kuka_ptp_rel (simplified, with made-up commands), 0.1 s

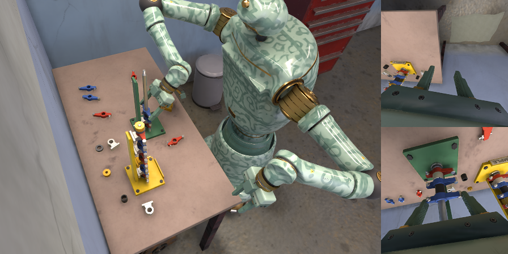R joints 123 26 -123 130 67 -87 141, 522 -100 124, 67 3 -74, -4 100 0, 81. L joints 142 108 -116 138 110 -97 50, 403 403 179, 41 -8 -91, 21 98 1, 48. Torso joints 194. Base. Camera 759 621 1018, -32 -51 -80, -90 44 8

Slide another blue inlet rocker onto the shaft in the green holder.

R: PTP_REL {A1 0.02, A2 -0.02, A3 0.01, A4 0.05, A5 0.04, A6 -0.07, A7 0.07}
R: GRIP(106.2)
L: PTP_REL {A1 0.00, A2 0.08, A3 0.05, A4 0.03, A5 0.04, A6 -0.05, A7 -0.03}
